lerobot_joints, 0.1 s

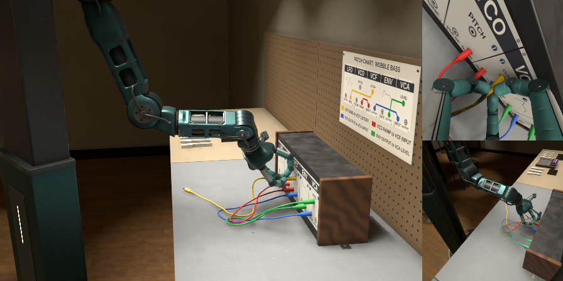R joints 40 13 74 37 -70 36, 512 -270 94, 57 -43 -70, -25 -90 35, 9, tips 0 -14 136, 9 5 134, -11 7 136. Torso joints 821. Base. Camera -483 -1096 576, 62 73 -27, 76 -65 -2
{"j1.pos": 39.5, "j2.pos": 12.6, "j3.pos": 74.3, "j4.pos": 37.3, "j5.pos": -70.2, "j6.pos": 36.2, "grip.pos": 6, "thumb_x.pos": 0.0, "thumb_y.pos": -13.9, "thumb_z.pos": 135.7, "index_x.pos": 9.2, "index_y.pos": 5.3, "index_z.pos": 133.8, "middle_x.pos": -11.4, "middle_y.pos": 6.6, "middle_z.pos": 135.6, "t1.pos": 821.0, "forward.pos": 0.0, "left.pos": 0.0, "turn_left.pos": 0.0}

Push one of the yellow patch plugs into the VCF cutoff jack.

{"j1.pos": 39.5, "j2.pos": 12.2, "j3.pos": 75.0, "j4.pos": 37.2, "j5.pos": -70.4, "j6.pos": 36.4, "grip.pos": 13, "thumb_x.pos": 0.0, "thumb_y.pos": -16.7, "thumb_z.pos": 136.5, "index_x.pos": 14.5, "index_y.pos": 8.3, "index_z.pos": 136.6, "middle_x.pos": -16.2, "middle_y.pos": 9.6, "middle_z.pos": 136.2, "t1.pos": 821.0, "forward.pos": 0.1, "left.pos": 0.0, "turn_left.pos": 0.0}
